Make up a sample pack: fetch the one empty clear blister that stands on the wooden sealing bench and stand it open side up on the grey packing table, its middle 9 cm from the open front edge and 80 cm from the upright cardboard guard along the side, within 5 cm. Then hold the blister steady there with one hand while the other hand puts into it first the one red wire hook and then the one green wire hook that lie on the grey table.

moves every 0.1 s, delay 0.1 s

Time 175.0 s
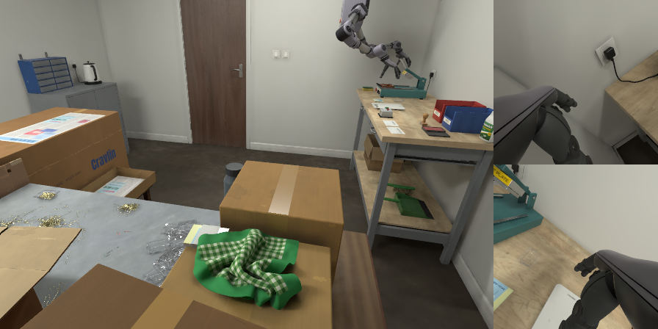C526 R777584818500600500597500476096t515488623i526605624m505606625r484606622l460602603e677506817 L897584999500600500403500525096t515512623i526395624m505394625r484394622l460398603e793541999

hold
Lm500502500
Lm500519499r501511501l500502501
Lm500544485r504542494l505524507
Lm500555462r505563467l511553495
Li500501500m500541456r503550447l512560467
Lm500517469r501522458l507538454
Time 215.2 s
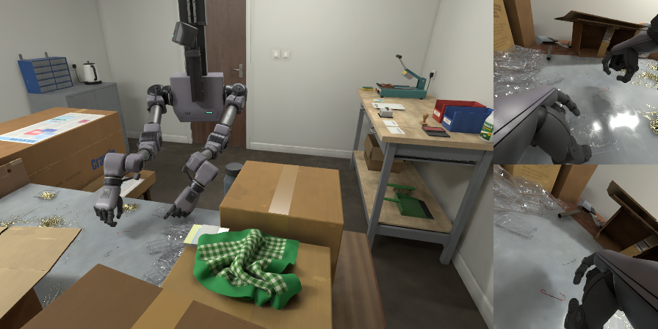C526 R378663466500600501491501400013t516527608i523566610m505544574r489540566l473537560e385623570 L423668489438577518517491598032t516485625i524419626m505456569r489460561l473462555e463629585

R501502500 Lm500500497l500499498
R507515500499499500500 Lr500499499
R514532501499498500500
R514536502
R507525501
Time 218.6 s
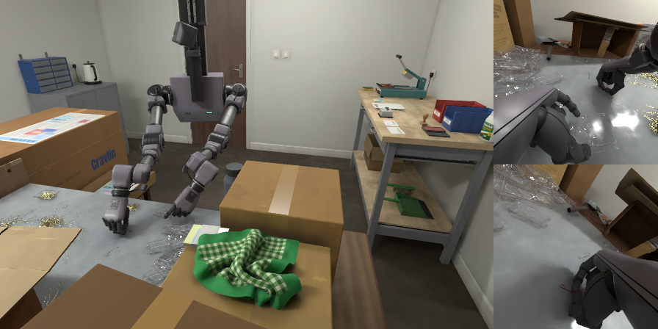C526 R382674466500600500493500400000t515540608i521550609m505544568r489540560l473538554e387625571 L423668489438576518517491598030t515484625i523421626m505456566r488459559l473461553e463630586

R503480504500500498500m500500497l500501499
R508472509499501496500m500501498r500501499l500501499
R515477516498502491500
R521489524498503487500r500501499l500501499
R524499530498503485500
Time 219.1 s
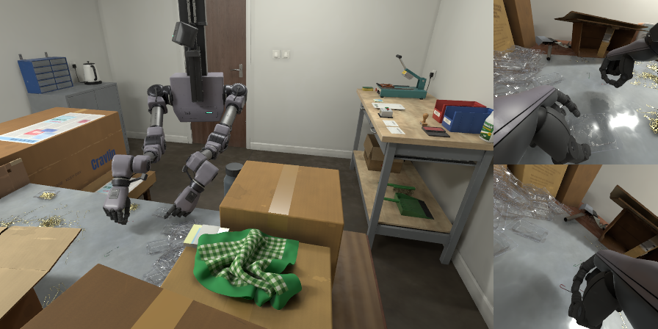C526 R387664471509600498491498400000t515540608i521550609m505545564r488542558l472539552e388633577 L423668489438576518517491598030t515484625i523421626m505456566r488459559l473461553e463630586

R526500531497503485500
R526500530497503485500
R526500530497504484500
R525501530498504484500
R526501530498503484500
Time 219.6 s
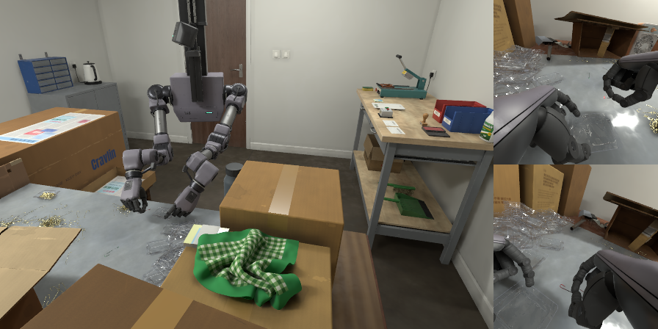C526 R401663486534593491483496401000t515540608i521550609m505545564r488542557l472540552e393649592 L423668489438576518517491598030t515483625i523420626m505456566r488459559l473461553e463629585

R518500521498502489500
R508500509
hold
hold
R508506499
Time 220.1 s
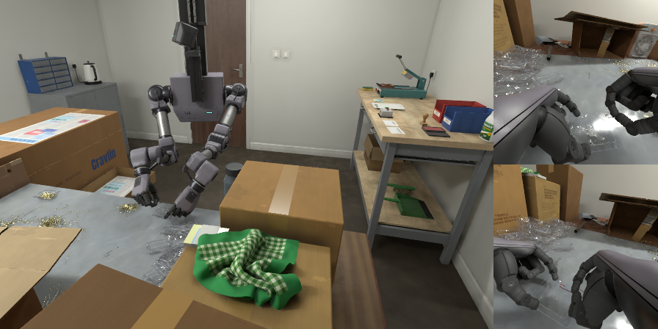C526 R407663493545588488481496402000t515540608i521550609m505545564r488542557l472540552e396652598 L423668489438577518517491598030t515483625i523420626m505456566r488459559l473461553e463630586

R516512498
R518515497
R514514498
R508513499
R503512500
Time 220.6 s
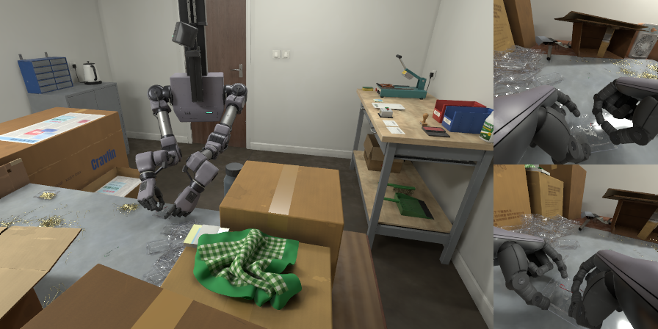C526 R414669492545588488481497402000t515540608i521550609m505545564r488542557l472540552e400652599 L423668489438577518517491598030t515483625i523420626m505456566r488459559l473461553e463630586

hold
hold
hold
R500501500t501502499i500498499
Rt500501500i500499500
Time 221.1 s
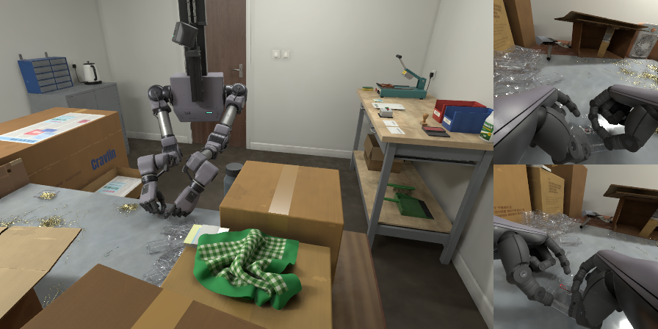C526 R414671492545588488481497402000t515540608i521550609m505545564r488542557l472540552e400652600 L423668489438577518517491598030t515483625i523420626m505456566r488459559l473461553e463630586

Rt500499500i500501500
hold
Rt500499500i500501500
Rt500498500i500501500
Rt500496500i500503500
Rt500492501i501508500m500499503r500499503l500499502
Rt500491501m500499505r500499505l500499504
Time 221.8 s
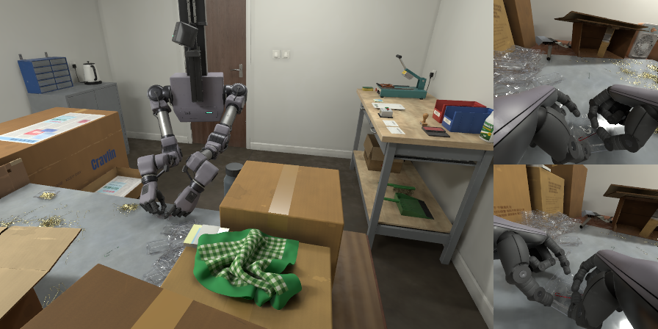C526 R414671492545588488481497402000t516537608i521553610m505545564r488542557l472540552e400652600 L423668489438577518517491598030t515483625i523420626m505456566r488459559l473461553e463630586

Rt499492500m500500506r500498506l500498505
Rt499494500m500500506r500499505l500499504
Rr500499504l500499503
R499499502m500499503l500500502
R495487503t499499501
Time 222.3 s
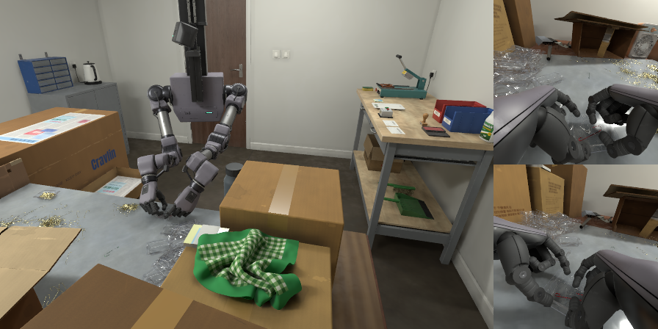C526 R414671492545588488481497402008t516529607i522560610m505544573r489540565l473538558e400652600 L423668489438577518517491598030t515484625i523421626m505456566r488459559l473461553e463630586

R490474504500499500500m500500501l500500501
R482470504500496501500t500504501
R477478505499492503500t500505500
R483488503498488505500
R494495500498485506500
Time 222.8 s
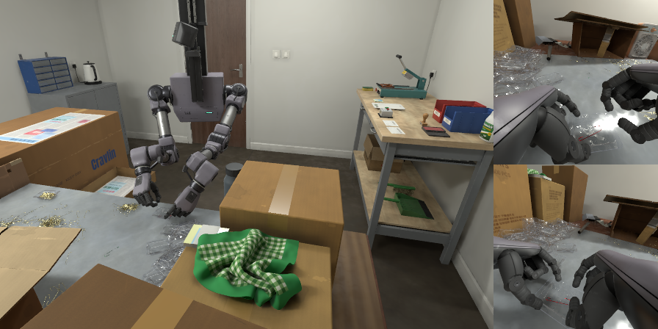C526 R406660494543590490488495401005t515532609i522560610m505544574r489540566l473538559e393652596 L423668489438576518517491598030t515483625i523420626m505456566r488459559l473461553e463630586

R500498498498484507500
R500499497498484507500
R500500497498483507500
R500500497498483507500
R500499498498484507500
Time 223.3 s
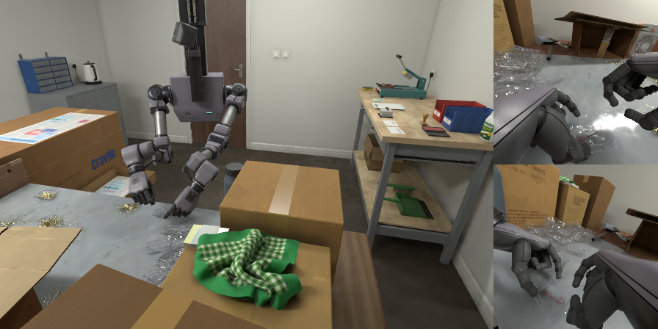C526 R405660493533594498519491402004t515533608i522560610m505544574r489540566l473538559e389648590 L423668489438577518517491598030t515483625i523420626m505456566r488459559l473461553e463630586

R501499498498484507500
R501499498498484507500
R500499497498484507500
R500500498498484507500
R500500498498483507500
